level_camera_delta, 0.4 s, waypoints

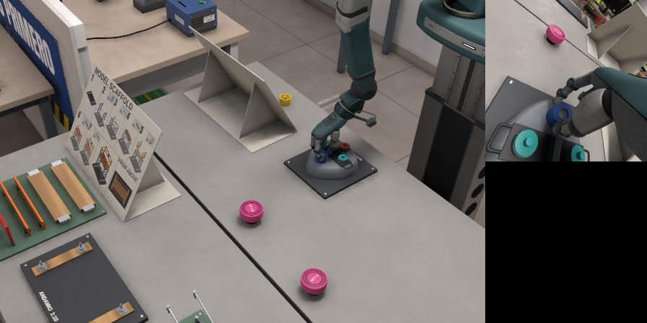R 251 1186 1400, 1 100 0, -96 0 -30, 12, tips 10 26 126, 32 61 125, 6 45 70. Base. Camera 1269, 0 66 75, 100 0 0

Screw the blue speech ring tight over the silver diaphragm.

R497500501500500500489t509513495i489490495m500500499 B500500500
